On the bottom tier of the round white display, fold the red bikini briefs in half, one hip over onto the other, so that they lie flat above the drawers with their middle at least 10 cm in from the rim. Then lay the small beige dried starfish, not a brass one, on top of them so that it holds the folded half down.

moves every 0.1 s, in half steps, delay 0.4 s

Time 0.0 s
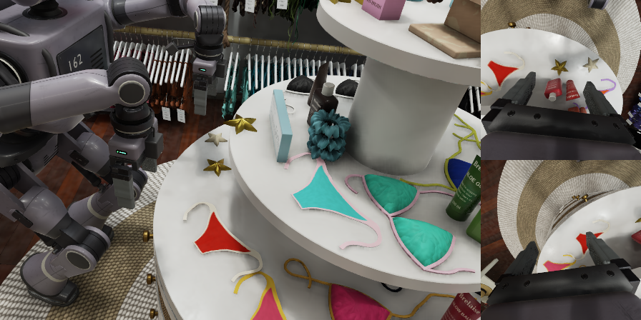C539 R462630384499600501520500598094e394589365 L487634470500600500520501598094e463590538

hold
R500502500500502500500
R501504503502504501500
R500504504503504502500
R501504505503506502500
R502510508506510501500
R504518514508518502500
R505522519512526503500
R506524522516530505500
R506526522518530506500
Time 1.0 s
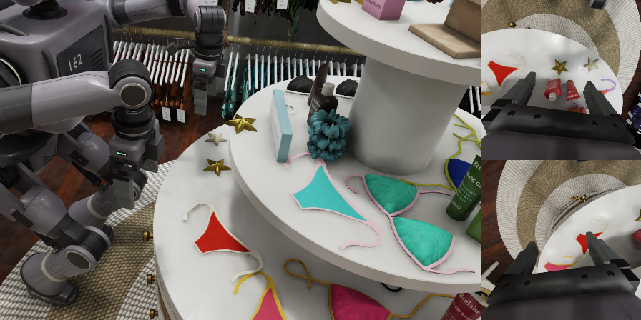C539 R462631385498600502524498597094e394589365 L487634470500600500520501598094e463590538

R506526522516532505500
R506524522516532505500
R506522522516532505500
R509522521516532505500
R507522520516530505500
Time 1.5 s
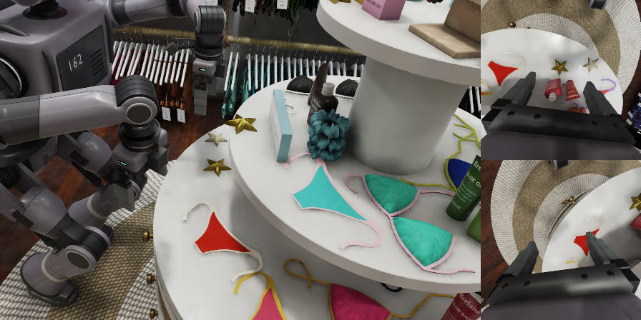C539 R464637390496599515546488588094e395592365 L487634470500600500520501598094e463590538

R507522520518530506500e493506496
R507520520518532506500
R507520520516532505500
R507522520516532505500
R508520518516530505500
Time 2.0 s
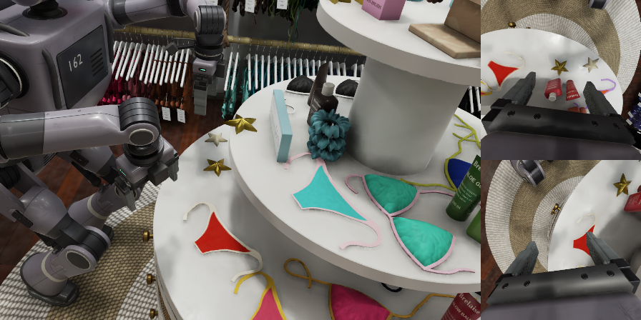C539 R465644396499595530571480568094e395596364 L487634470500600500520501598094e463590538

R508520518516530505500
R508520518516532505500
R509520517516532505500
R508520518516532505500
R508520518518532506500
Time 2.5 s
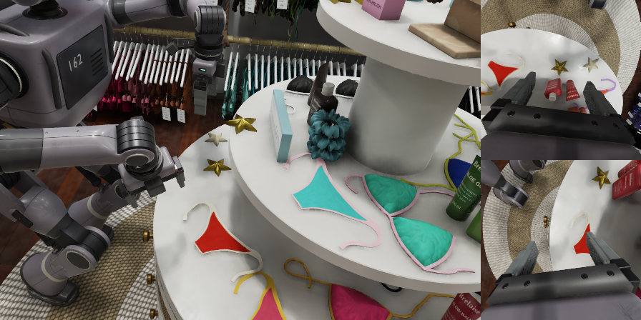C539 R467649401505590544588475539094e393599362 L487634470500600500520501598094e463590538

R509520517516530505500
R509520517516530505500
R508520518516532505500
R509520517516532505500e489508496
R511520518517532503500e492504498
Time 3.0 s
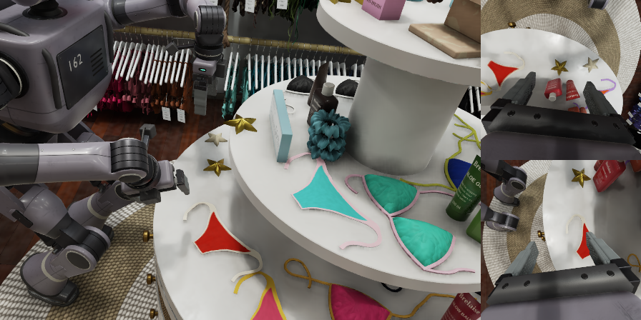C539 R470655407517582555597477504094e390604360 L487634470500600500520501598094e463590538

R511522518517532503500
R509522517516530505500
R511522518518530506500
R510522519516532505500
R511524518516532505500
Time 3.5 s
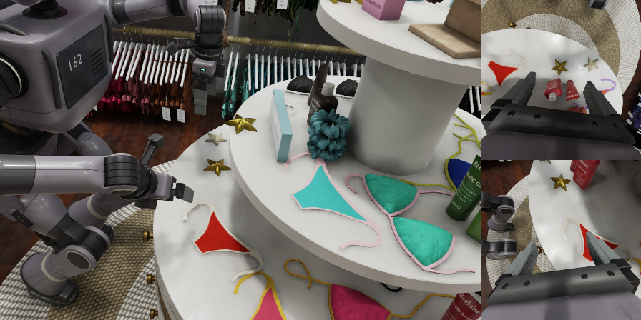C539 R472661411530575559595483474094e387606359 L487634470500600500520501598094e463590538

R509522517514528504500
R508520514511522504500
R506512510508516502500
R501508505504508500500
R502502501502504501500
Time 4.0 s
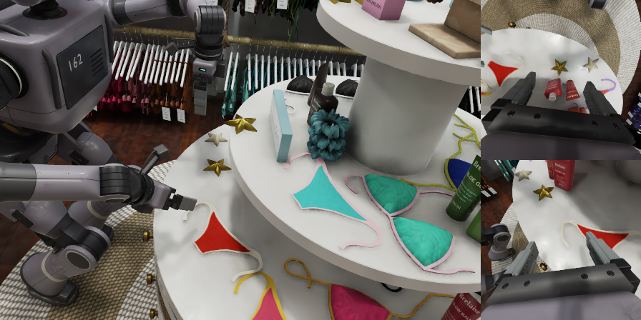C539 R475667416545567559583493445094e386608359 L487634470500600500520501598094e463590538

R502502501502502501500
R502502504502502501500
R501502503502504501500
hold
R500502500
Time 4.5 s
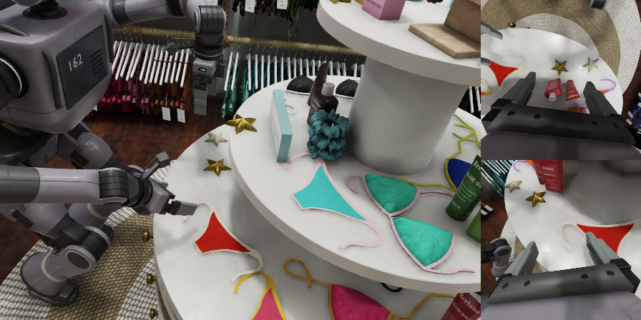C539 R476670418551565557575499434094e387609359 L487634470500600500520500598094e463590538

hold
hold
R502500501500500500481
R508506509
R517514519500500500460
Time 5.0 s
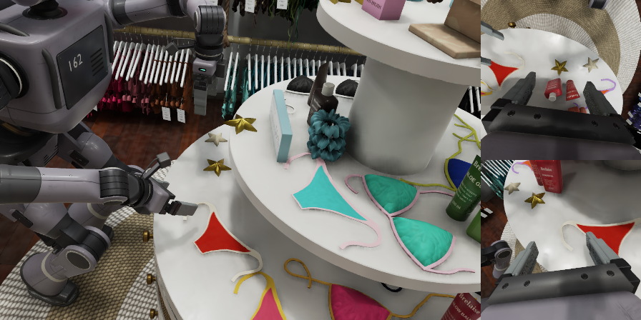C539 R476671418552564556574500432094e387608359 L487634470500600500520501598094e463590538

R525522528501500498460
R531528534501500498460
R528530532500500500463
R519528523
R511526513
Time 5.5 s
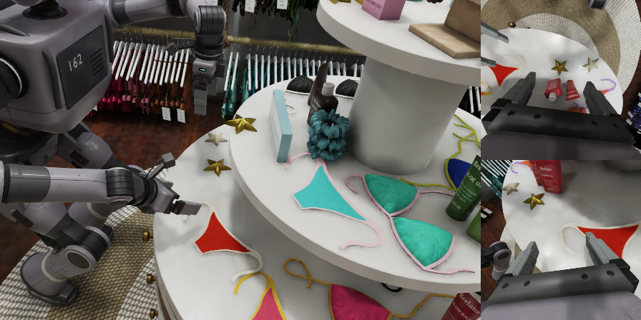C539 R479673421552564557574500433077e390608360 L487634470500600500520501598094e463590538

R508522507
R503514502
R500504500
hold
hold
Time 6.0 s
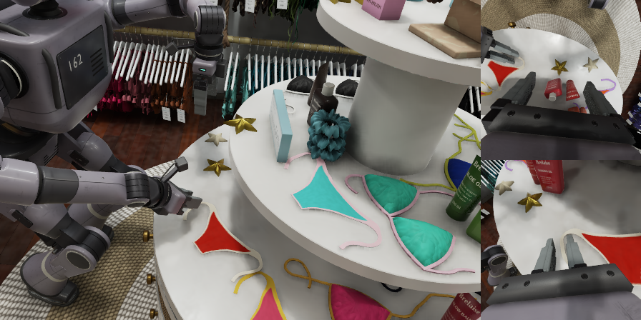C539 R485681428552564557574500433025e401611364 L487634470500600500520500598094e463590538

hold
R500504500
R500508500
R500510500
R500510500
R500510500
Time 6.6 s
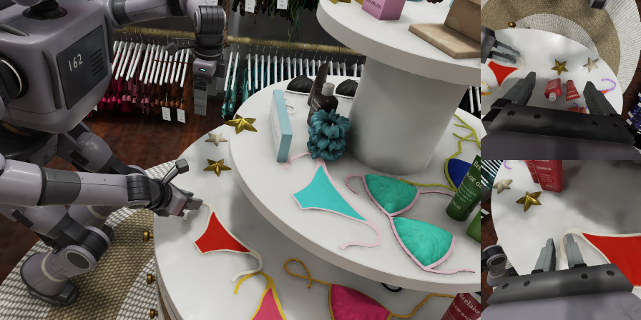C539 R485682428552564557574500432025e402612364 L487634470500600500520501598094e463590538

R500508500
R500508500
R500510500
R500500500
hold
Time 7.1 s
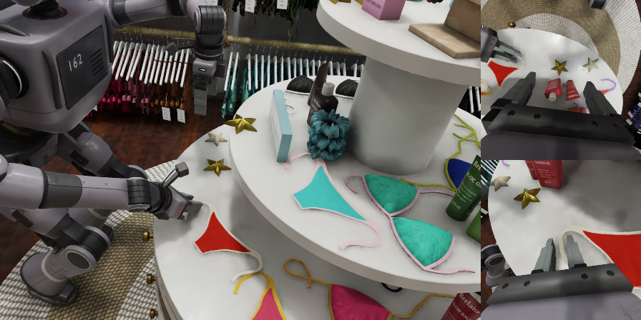C539 R485684428552564557574500432025e402614364 L487634470500600500520501598094e463590538

hold
hold
hold
hold
R500502500
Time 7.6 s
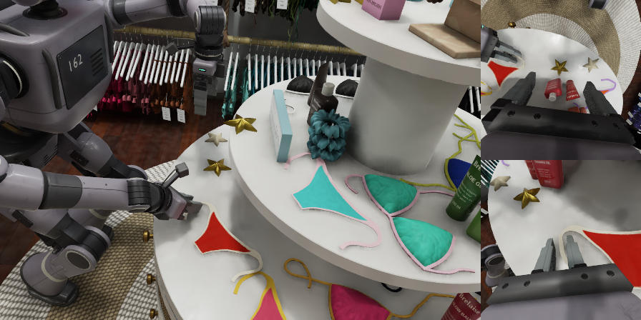C539 R485684428552564557574500432025e402614364 L487634470500600500520501598094e463590538

R500502500500500500476
hold
hold
hold
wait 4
R514484496503504495500
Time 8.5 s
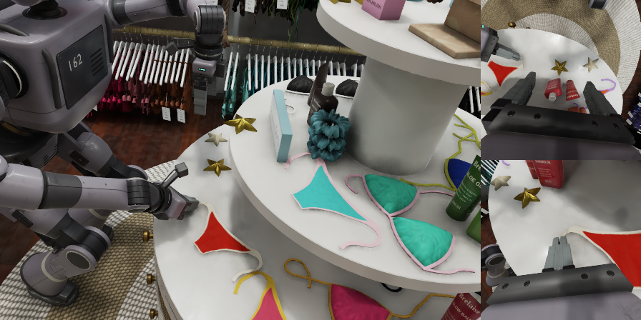C539 R485684428552564557574500433002e402614364 L486634470500600500520501598094e463590538

R526464494507506492500
R539446488510506490500
R550438481512506486500
R556440470513508485500
R559448462512508486500
R558460451511508488500
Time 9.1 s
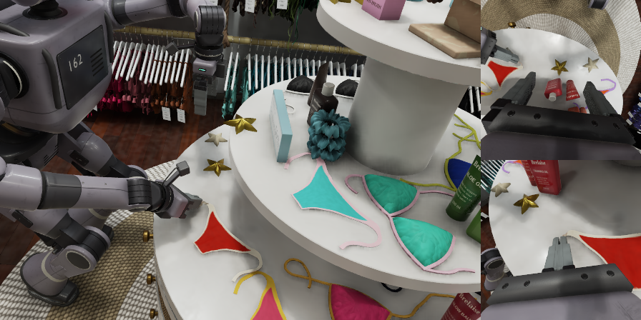C539 R487681428555561557572500431002e401614364 L487634470500600500520501598094e463590538

R556472442508508491500
R555486437506508494500
R556496435503508495500
R554510434501508498500
R551522435499506502500
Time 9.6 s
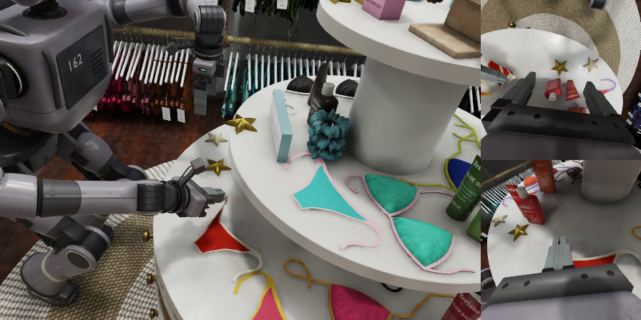C539 R503666419565547560568500426002e401620364 L487634470500600500520501598094e463590538

R546536441494504506500
R540548447492504509500
R530552455492504509500
R516550463492502509500
R503538463493502508500
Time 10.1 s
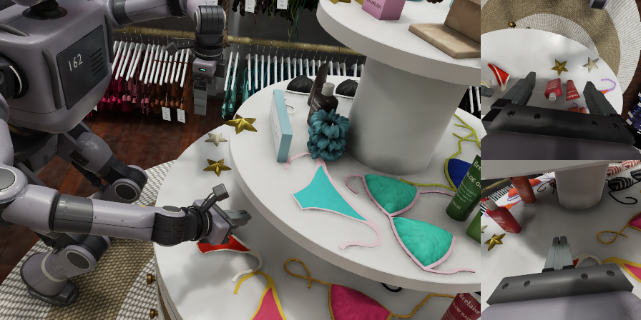C539 R518667401570544557563500422002e408627369 L487634470500600500520501598094e463590538

R492526461494502506500
R487516462495500504500
R487512470497500505500
R494506483
hold
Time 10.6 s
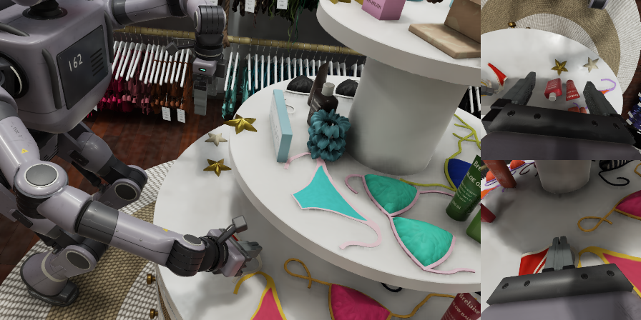C539 R524679389567553553562500422002e420632379 L487634470500600500520501598094e463590538

hold
hold
hold
R498500499500500500522
hold
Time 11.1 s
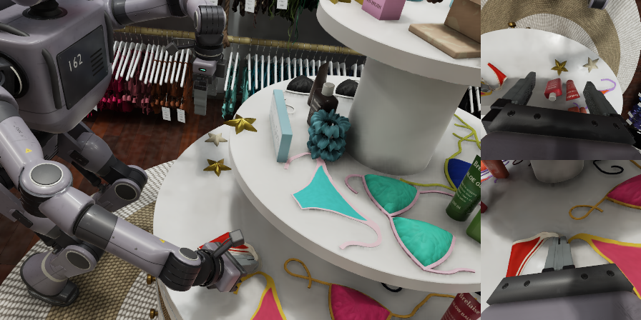C539 R522682383565556551562500421002e421632380 L487634470500600500520501598094e463590538

R500500500
hold
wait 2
R500498500
R494486503
R483476509501502498511
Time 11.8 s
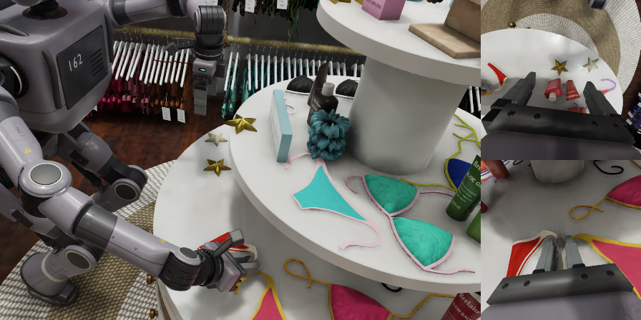C539 R522682383565556551562500421024e420632380 L487634470500600500520501598094e463590538

R466476522500504496500
R451484534502504497521e427474442
R436488546503504495500
R430492561504506493509
R433496577505510496500
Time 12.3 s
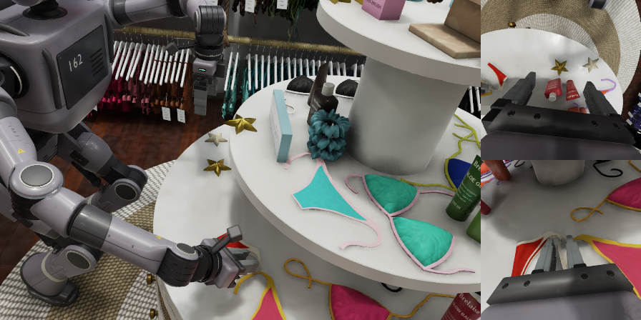C539 R520679384566555551561500421024e416630375 L487634470500600500520501598094e463590538

R444496585505512496507
R461496579502510497500
R473498567502508497500
R480498562504506498500
R479502564504508500508e547432522
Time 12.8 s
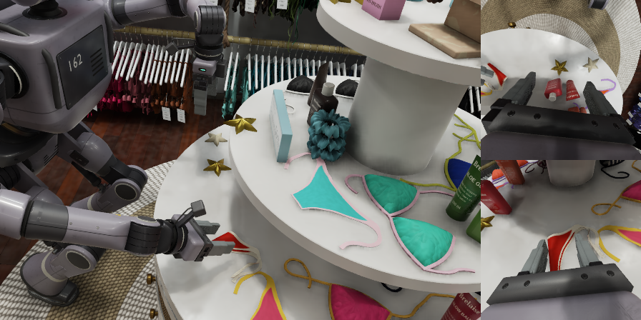C539 R503676398572552547555499417054e396624362 L487634470500600500520500598094e463590538

R477502577503512499500e557432533
R472504588501516498506e564454541
R475506592501518498500e560484539
R481504593501518498506e559512538
R483504594500518500500e557534537
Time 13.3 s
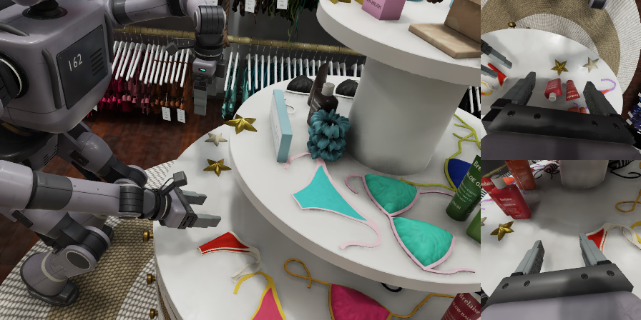C539 R495675416577548542547500412069e401608364 L486634470500600500520500598094e463590538

R485504595500518500504e558550543
R490502593501520498500e561562554
R496502595501520498500
R502502593503520499500
R507500592503522499500
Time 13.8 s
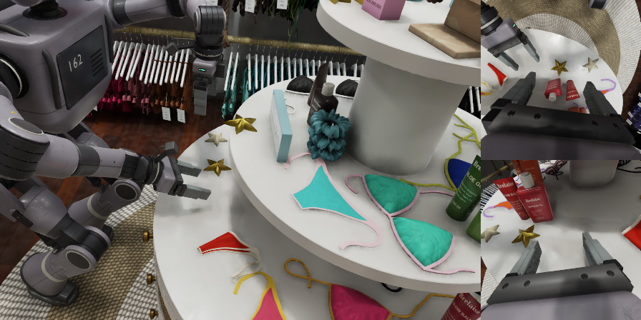C539 R489677441583548528532499405081e417606375 L487634470500600500520500598094e463590538

R515502590501524498500
R519502587500522500503
R519500583500520500500
R519500575500520500500
R518502568500518500500
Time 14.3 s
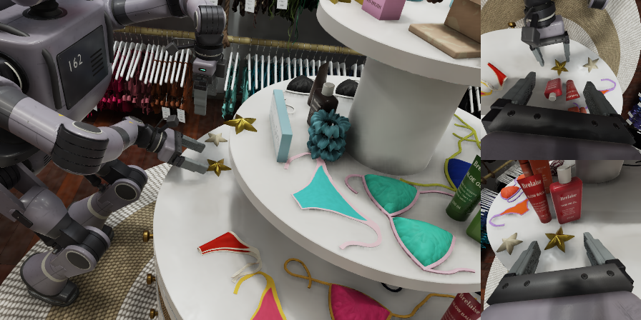C539 R488677468587547512514500401085e435618396 L487634470500600500520500598094e463590538

R520502562500514500500
R521504556500512500500
R522506550501512498500
R521506540501510498500
R516504528502506501500
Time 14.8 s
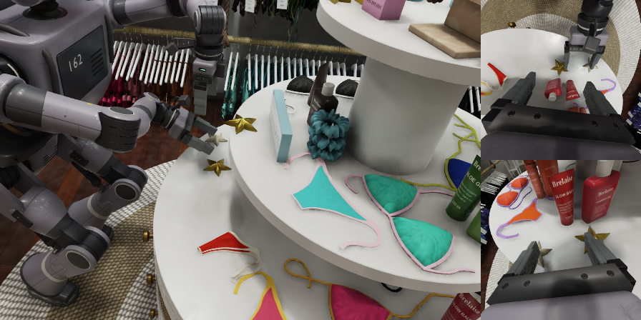C539 R493678490588547494494499400088e443626425 L487634470500600500520500598094e463590538

R508502514
R502500504
hold
hold
hold
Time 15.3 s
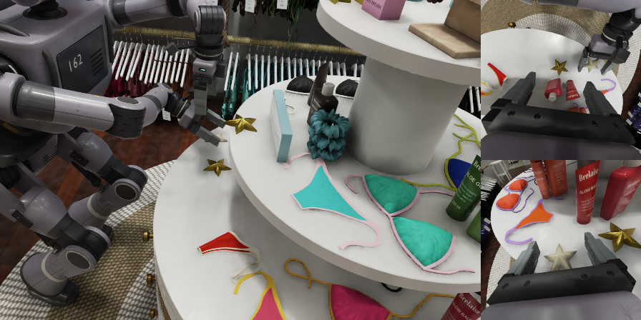C539 R498679502587547485484500401088e442630441 L487634470500600500520500598094e463590538

R502504501
R501508503
R498508503498498499500
R497508505
R498510503
R500510500
R500510500
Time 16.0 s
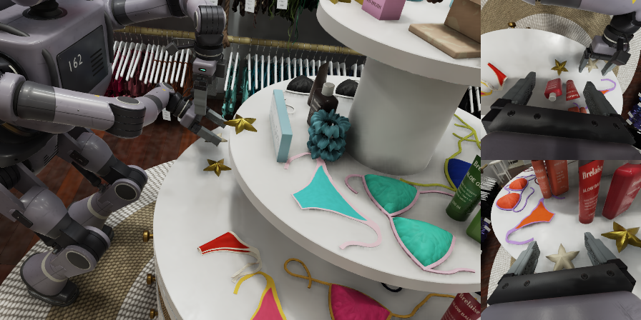C539 R499680503587547486484500401088e442631442 L487634470500600500520501598094e463590538

R500510500
R500510500
R500508500
R500508500
R500508500
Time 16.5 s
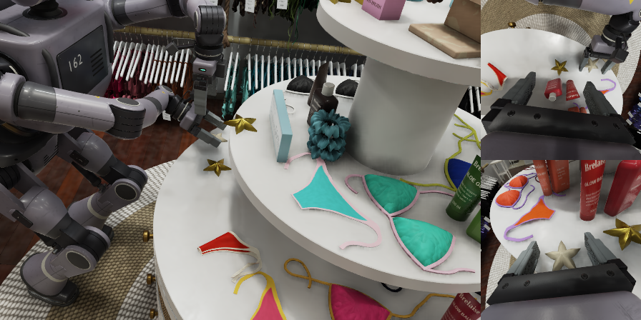C539 R499682503587546486485499401088e441632443 L487634470500600500520501598094e463590538

R500500500
hold
hold
hold
hold
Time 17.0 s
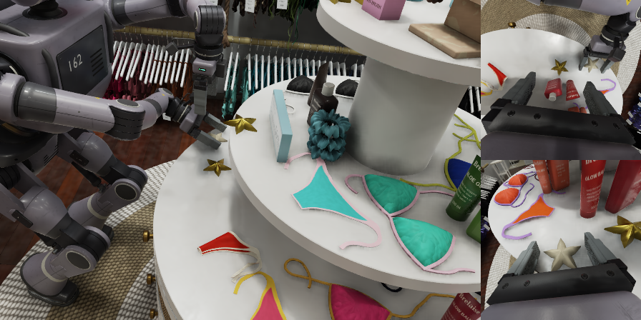C539 R499684503588546486485500401088e441633443 L486634470500600500520501598094e463590538

hold
hold
R500502500500500500497
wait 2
R500500500500500500496
R501500498500500500497
hold
R500500500500500500497
hold
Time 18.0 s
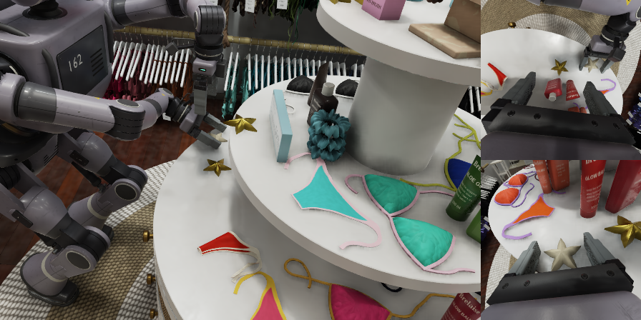C539 R499684503588546486485500401084e441633443 L487634470500600500520501598094e463590538

R500500500500500500497
hold
R500500500500500500497
hold
R500500500500500500497
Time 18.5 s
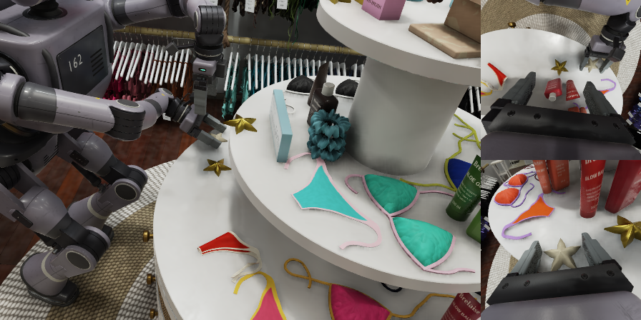C539 R499684503588546486485500401076e441633443 L487634470500600500520501598094e463590538

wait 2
R500496500
R500490500
R496482502
R492480502
R493488500
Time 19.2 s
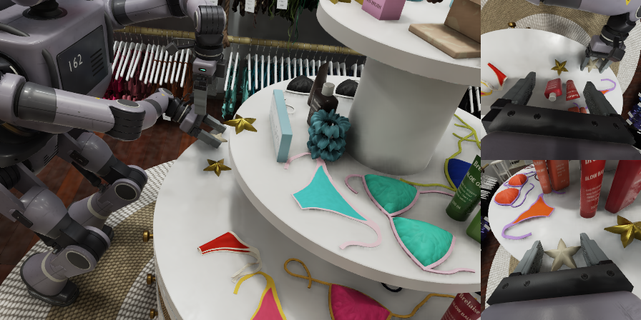C539 R499684503588546486485500401073e441633443 L487634470500600500520501598094e463590538

R498496499
hold
hold
R494496483500498500500
R486490464499494502500
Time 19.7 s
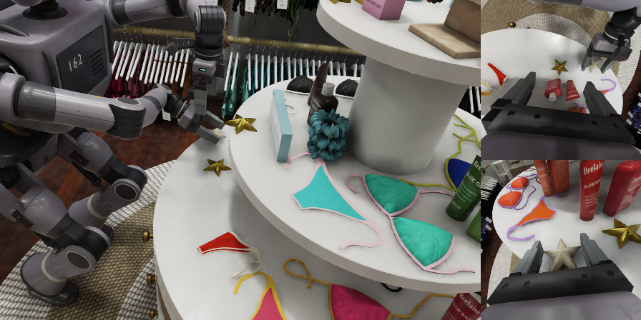C539 R497680503588546486485500401073e441632442 L487634470500600500520501598094e463590538

R480488442501492503500
R475488428502490501500
R474490416500486500500
R474492413500484500500
R474496409500484500500
R479498405498484499500e470468392
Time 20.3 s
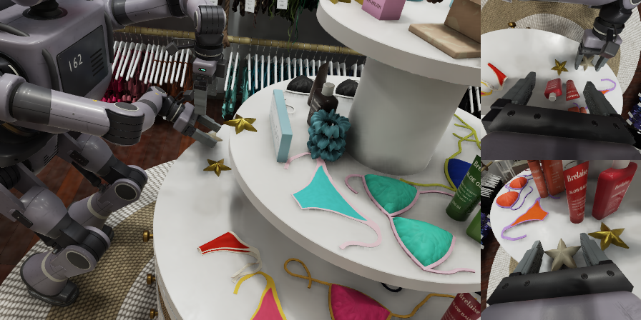C539 R493678492588547492491500400073e443628427 L487634470500600499520501598094e463590538

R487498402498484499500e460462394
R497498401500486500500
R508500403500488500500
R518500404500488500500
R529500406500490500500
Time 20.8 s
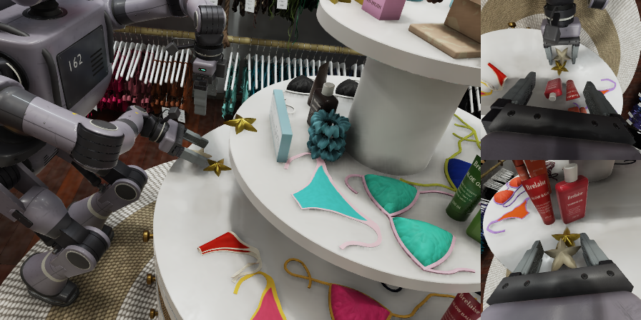C539 R487677466588547506506500400073e436620398 L487634470500600499520501598094e463590538

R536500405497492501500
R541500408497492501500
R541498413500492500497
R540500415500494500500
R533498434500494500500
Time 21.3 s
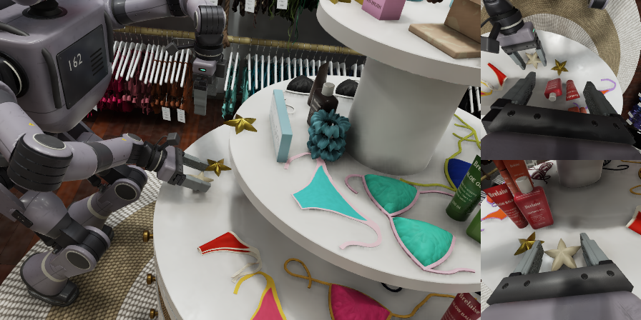C539 R492677443587547514516500401072e422615378 L487634470500600500520501598094e463590538

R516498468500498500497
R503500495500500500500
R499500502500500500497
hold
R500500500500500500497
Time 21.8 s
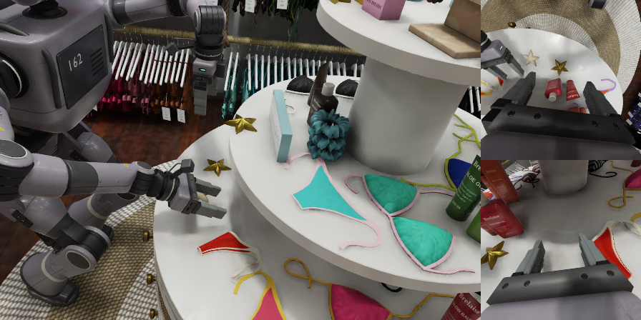C539 R502677422586547519522500402064e410612369 L487634470500600500520501598094e463590538

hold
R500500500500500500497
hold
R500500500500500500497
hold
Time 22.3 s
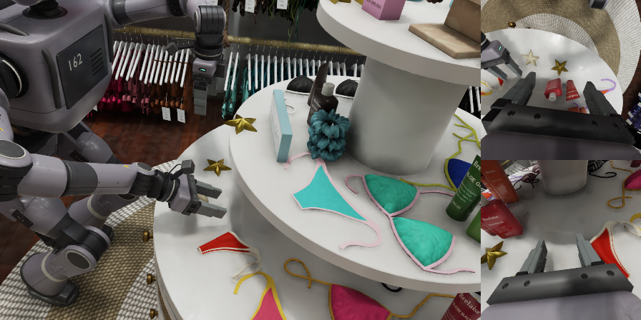C539 R502677422586547520522500402058e410612368 L487634470500600500520501598094e463590538

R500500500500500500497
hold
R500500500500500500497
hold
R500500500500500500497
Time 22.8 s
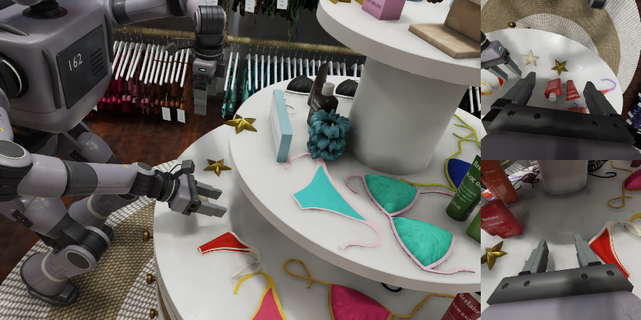C539 R502677422586547520522500402049e410612368 L487634470500600500520501598094e463590538

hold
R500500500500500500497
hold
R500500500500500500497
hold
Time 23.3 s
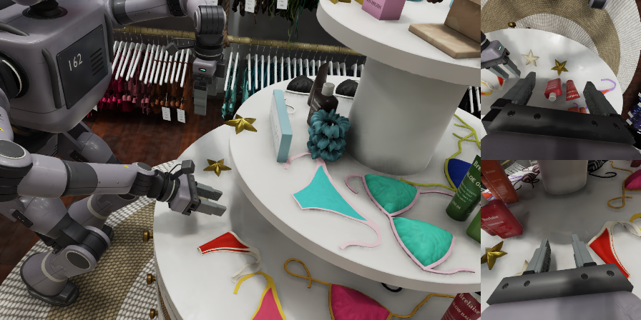C539 R502677422586547520522500402043e410612368 L487634470500600500520501598094e463590538

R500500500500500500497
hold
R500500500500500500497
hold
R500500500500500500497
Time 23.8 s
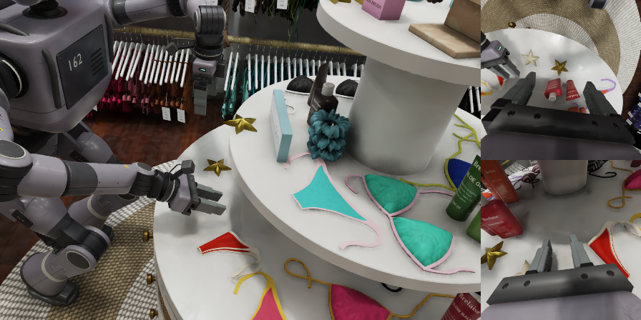C539 R502677422586547520522500402034e410612368 L487634470500600500520501598094e463590538

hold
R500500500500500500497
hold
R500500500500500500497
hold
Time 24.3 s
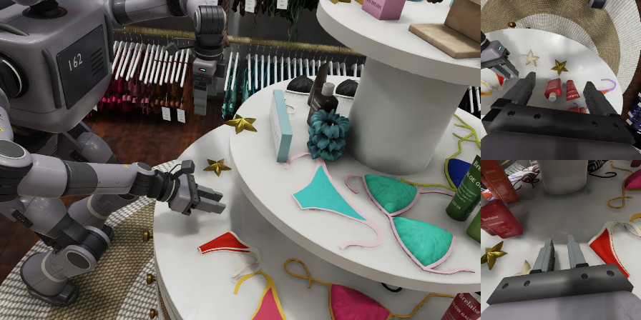C539 R502677422586547520522500402028e410612368 L487634470500600500520501598094e463590538

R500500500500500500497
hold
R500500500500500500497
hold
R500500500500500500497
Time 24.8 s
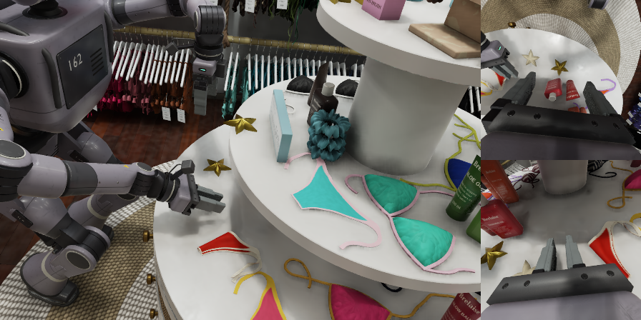C539 R502677422586547520522500402019e410612368 L487634470500600500520501598094e463590538

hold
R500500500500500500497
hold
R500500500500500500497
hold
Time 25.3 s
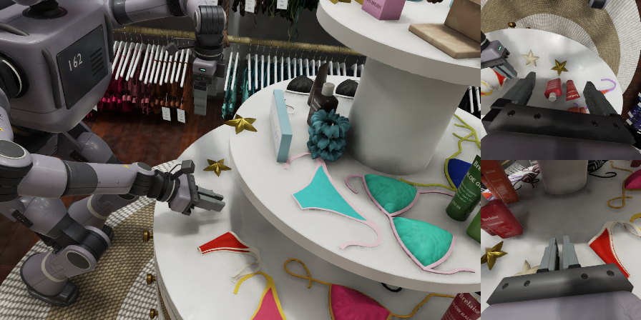C539 R502677422586547520522500402013e410612368 L487634470500600500520501598094e463590538

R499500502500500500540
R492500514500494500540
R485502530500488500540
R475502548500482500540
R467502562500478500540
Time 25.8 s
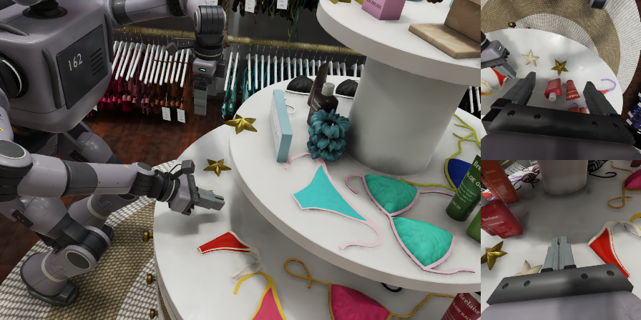C539 R502677422586547520522500402004e410612368 L487634470500600500520501598094e463590538

R464504562500478500540
R468508555500482500540
R477510544500486500540
R484508532500490500514
R490504517
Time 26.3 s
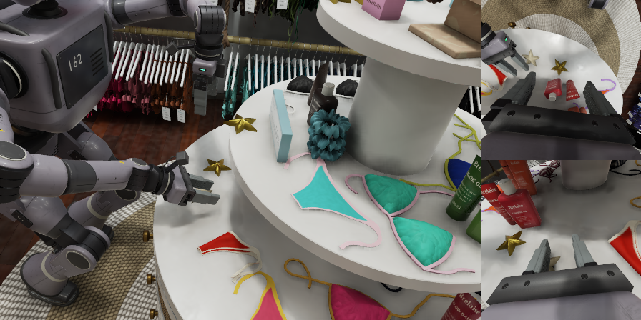C539 R496677433582547532536500407044e410613368 L487634470500600500520501598094e463590538

hold
hold
hold
R501502498
R502506497
